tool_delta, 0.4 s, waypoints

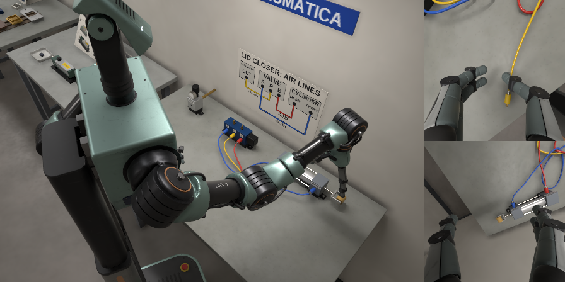R 375 871 659, 0 100 0, -37 0 93, 126, tips 0 -75 146, 12 74 147, -12 74 147. L -145 1081 872, 39 90 18, -2 20 -98, 25, tips 0 22 145, 12 -20 147, -12 -21 146. Base. Camera 1173, -1 73 68, 100 1 0

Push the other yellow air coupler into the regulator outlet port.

R497501501500500500500t500500500i500500500m500500500 L435535501475459510499t500500500i500500500m500500500 B500500500
